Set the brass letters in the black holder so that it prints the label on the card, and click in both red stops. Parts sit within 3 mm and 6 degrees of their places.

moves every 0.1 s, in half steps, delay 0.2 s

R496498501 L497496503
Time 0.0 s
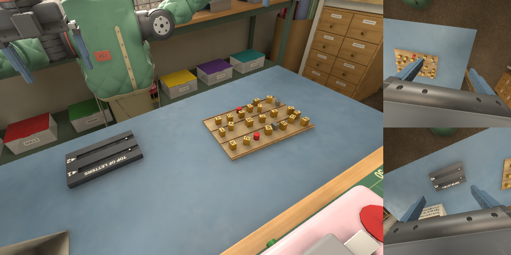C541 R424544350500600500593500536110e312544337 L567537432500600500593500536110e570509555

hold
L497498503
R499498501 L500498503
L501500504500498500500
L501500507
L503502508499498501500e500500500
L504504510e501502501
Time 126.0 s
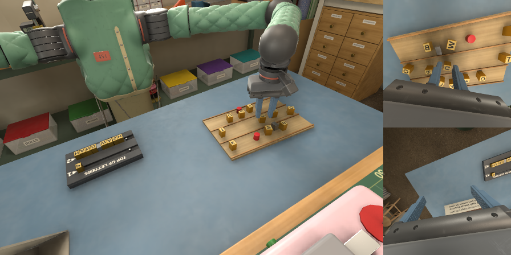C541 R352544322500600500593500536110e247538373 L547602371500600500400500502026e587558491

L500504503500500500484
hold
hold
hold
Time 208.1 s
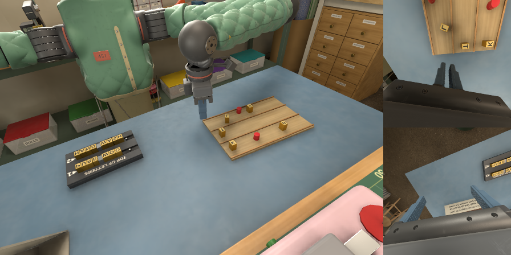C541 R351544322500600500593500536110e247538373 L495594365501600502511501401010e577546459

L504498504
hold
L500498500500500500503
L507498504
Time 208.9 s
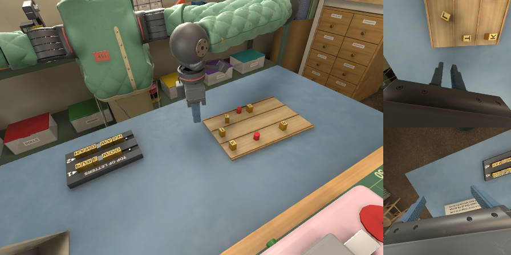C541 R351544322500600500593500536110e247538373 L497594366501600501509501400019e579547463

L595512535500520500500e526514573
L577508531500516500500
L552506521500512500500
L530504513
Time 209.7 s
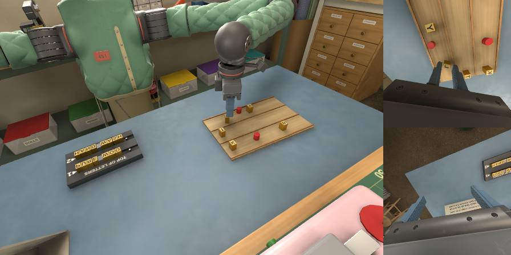C541 R352544322500600500593500536110e247538373 L521598375500600501492501400025e585551483

L501502504500502500500
L501506504
L500514503
L500520503
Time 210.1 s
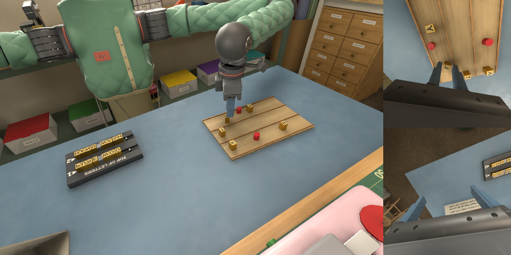C541 R352544322500600500593500536110e247538373 L521599375500600501491501400025e585552483

L500522503
L500518503
L500512503
L500504503500500500485
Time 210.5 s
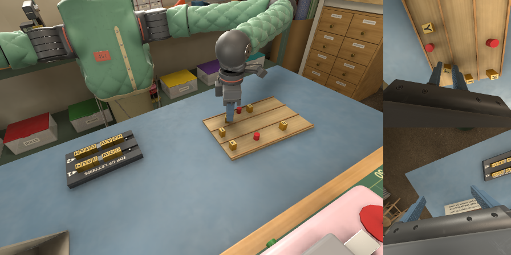C541 R352544322500600500593500536110e247538373 L521604375500600501491501400025e585554483

hold
hold
hold
hold
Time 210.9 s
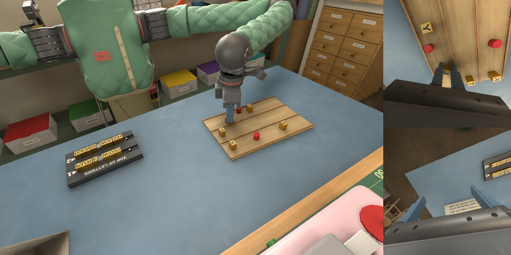C541 R352544322500600500593500536110e247538373 L521605375500600501491501400017e586554483

L500486500500500500493
L499474501
L499460501
L496452501e494478486
L483456494500496500500e493480476
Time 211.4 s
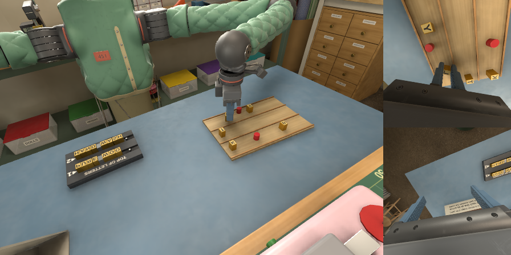C541 R352544322500600500593500536110e247538373 L521601375501600501491501400017e585553483

R500496503 L465468487500492500500e487488456
L435484478500486500500e480492432
L408492468499480499500e473488414
L392498461499478499500e464486400
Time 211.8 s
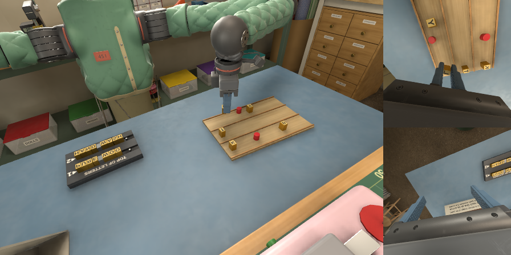C541 R352544323500600500593500536110e247538373 L516594373501600501496502400017e583549476

L389498461499478501500e457490396
L388498462499478501500e453490397
L388498462499476501500e446490396
L391498462500476500500e443494398
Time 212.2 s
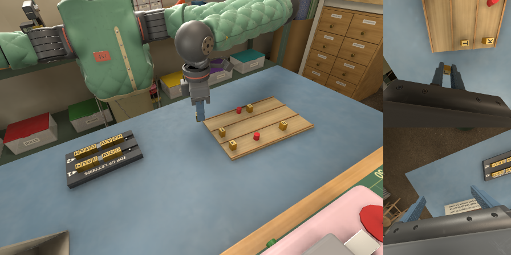C541 R352544322500600500593500536110e247538373 L492594364501600501513501401017e574545454

L392498464500478500500e437492401
L388500462499478501500e429490401
L392500461499478501500e430496408
L404502467499480501500e430498417
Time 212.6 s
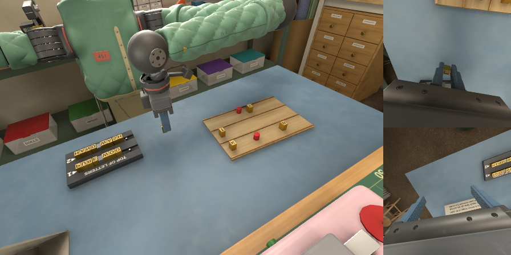C541 R351544322500600500593500536110e247538373 L467594355501600502531501405017e561541433

L415504472499482501500
L443504481499488501500
L466504489500492500500
L484502496
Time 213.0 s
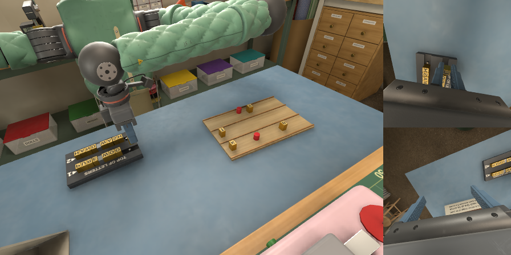C541 R351544322500600500593500536110e247538373 L447595347501600501544501410017e549540418

hold
hold
L500496503
hold
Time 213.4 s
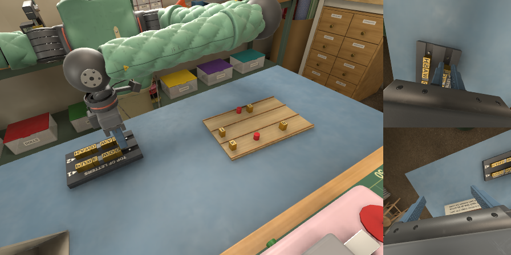C541 R352544323500600500593500536110e247538373 L443596345501600501546501411017e547541417

hold
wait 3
L503498503
hold
hold
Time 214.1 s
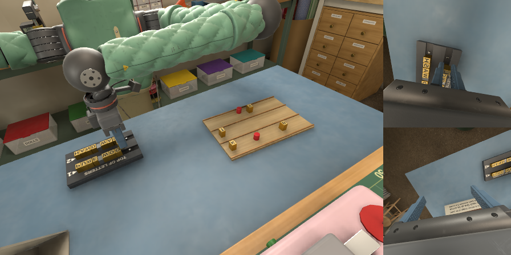C541 R351544322500600500593500536110e247538373 L443596345501600501546501411017e547541417

hold
L503502503500498500500
L504508504
L503514506
L501518504
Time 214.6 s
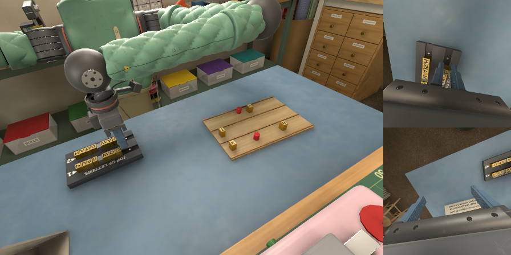C541 R351544322500600500593500536110e247538373 L444597346501600502547501412017e547541417

L500518503
L500516503
L500512503
L501506501
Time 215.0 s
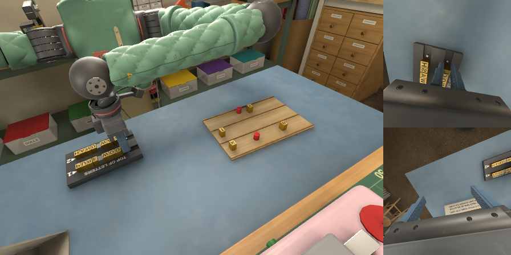C541 R351544322500600500593500536110e247538373 L444602346501600502547501412017e548544416

L500502500
L499500501
L500498500497500500500e494502494
L501498501e496502496
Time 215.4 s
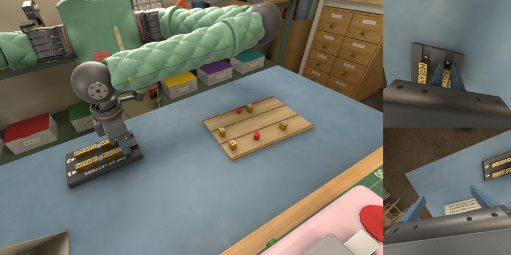C541 R351544323500600500593500536110e247538373 L443603346501600502547501412017e547545416

Le494504494
hold
L501498501500500500515
L501498501500500500508
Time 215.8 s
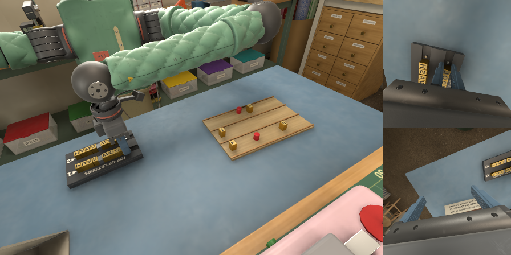C541 R351544322500600500593500536110e247538373 L443603346501600501547501412017e548544416

hold
hold
L500496503
L500488503
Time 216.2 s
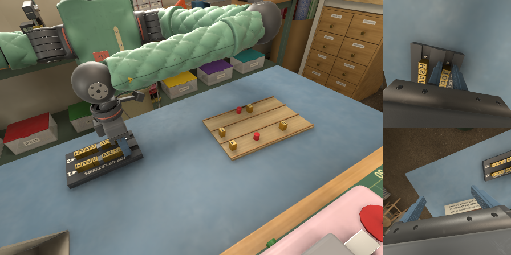C541 R352544322500600500593500536110e247538373 L444603346501600501547501412025e547544416

L500480503
L503470503
L511464503
L535468504
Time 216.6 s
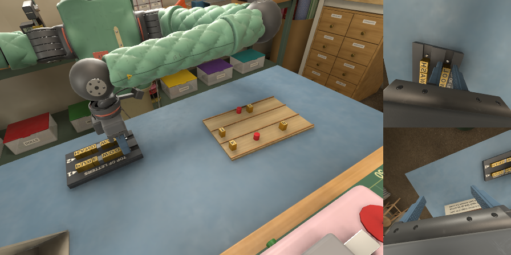C541 R351544322500600500593500536110e247538373 L444600346501600501547501412025e547542417

L564476507e530494532
L596486511
L617492512
L626498512e560518570
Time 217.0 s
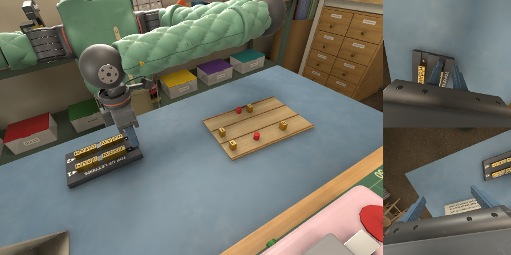C541 R352544322500600500593500536110e247538373 L457595347501600501547501412025e555541426

L630498511e554514570
L632496512e551514573
L630496513e544518569
L632496512e540518568
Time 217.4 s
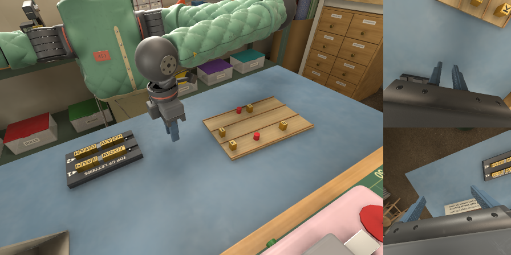C541 R352544323500600500593500536110e247538373 L485595349500600501547501412025e569543444

L632496512e536514566
L632498512e530512561
L626502512e526512556
L613508511
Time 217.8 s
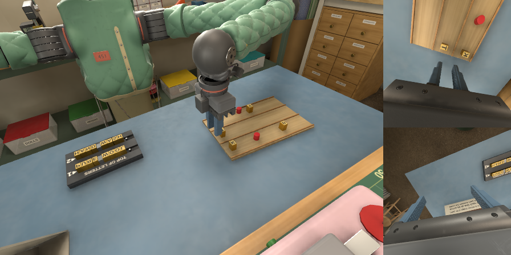C541 R352544322500600500593500536110e247538373 L511594352500600501547501412025e576546457

L600510509
L569510507
L545508505
L523506503
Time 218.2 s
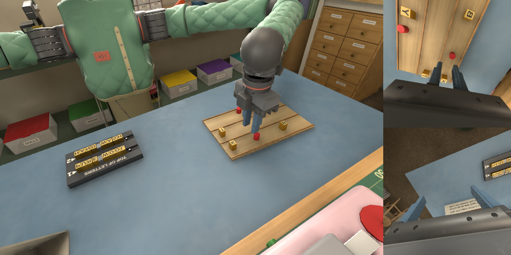C541 R352544323500600500593500536110e247538373 L536597354500600501547501412025e582549471

L506502503
L500500503
hold
hold
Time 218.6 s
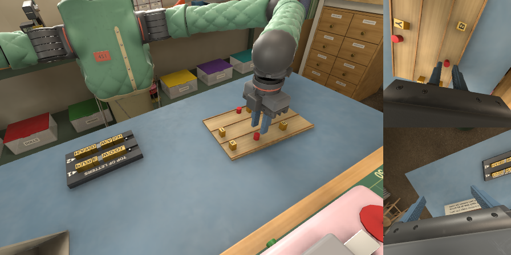C541 R352544322500600500593500536110e247538373 L539598354501600501547501412025e582550472

hold
hold
hold
L497498500
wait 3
L501500504
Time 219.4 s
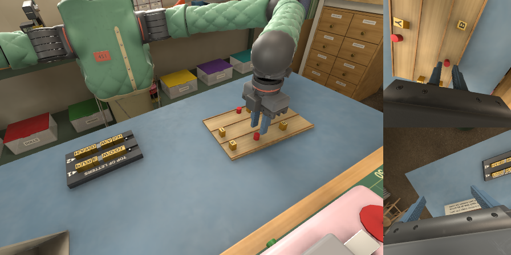C541 R352544322500600500593500536110e247538373 L539598354501600501547501412025e582550472

L501506504500502500500
L501514501
L501518501e497506489
L500520503e499506493
L500516503e499508493
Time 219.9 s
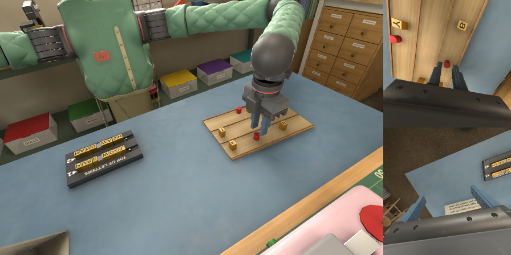C541 R352544323500600500593500536110e247538373 L539601354501600501546501411025e582551472

L500512503
L500504500500500500484
hold
hold
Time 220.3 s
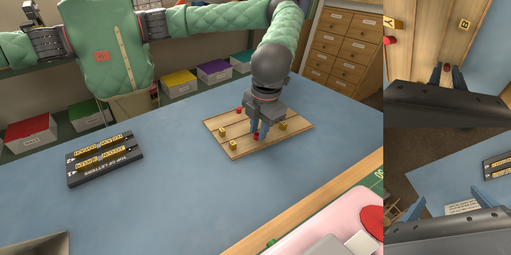C541 R352544323500600500593500536110e247538373 L539605354501600501546501411025e582552472

hold
hold
hold
L500496503500500500493
L500486503
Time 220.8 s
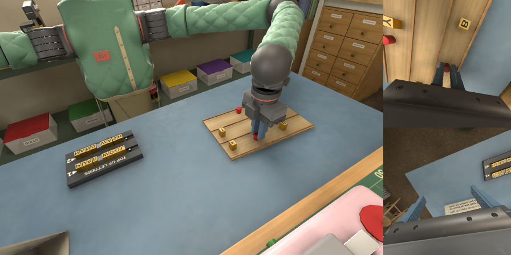C541 R352544323500600500593500536110e247538373 L539605354501600501546501411016e582552472

L500474503
L500460503
L496452501
L480458500
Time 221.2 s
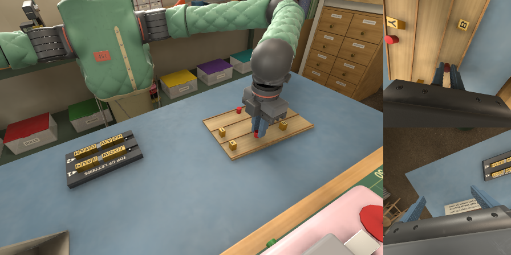C541 R352544322500600500593500536110e247538373 L539600354501600501546501411016e582550472

L462470499e489484472
L435482498
L408492496
L392500495e476494439
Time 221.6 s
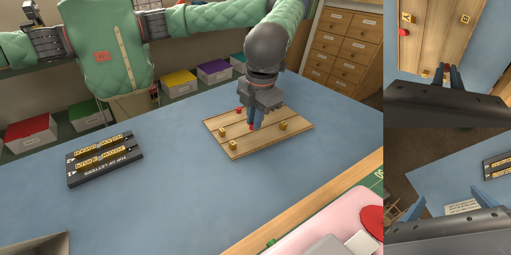C541 R352544323500600500593500536110e247538373 L530593353501600501546501411016e581547468

L387498495
L387496495
L388498496499500501500e464498428
L388498496e461494428
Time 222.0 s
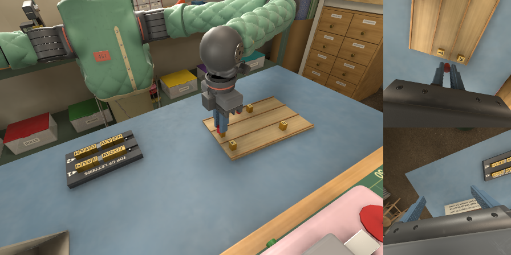C541 R351544322500600500593500536110e247538373 L505593351501600502546501411016e575545455

L385498496e457490427
L387500495
L385500494
L390500495e444498423
